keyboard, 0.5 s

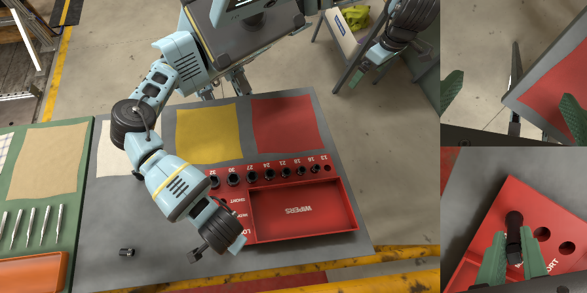R -22 684 33, 1 100 1, -78 1 63, 17. L 437 573 498, 0 100 0, -84 0 -55, 110. Base. Camera 775, -5 91 41, 100 6 0

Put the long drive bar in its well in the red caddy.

R> f5 z16
